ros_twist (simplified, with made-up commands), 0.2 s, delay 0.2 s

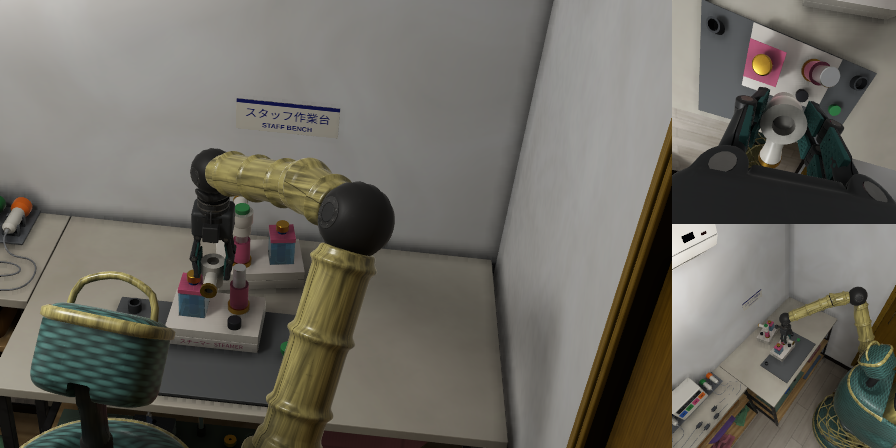R 702 -92 219, 0 0 -100, -2 -100 0, 47. Camera -860 -257 1481, 81 -4 -59, 0 -100 7

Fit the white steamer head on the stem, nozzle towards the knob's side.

twist: {linear: {x: 0.093, y: -0.083, z: 0.011}, angular: {x: -0.02, y: -0.02, z: -0.05}}
gripper: {position: 0.038}
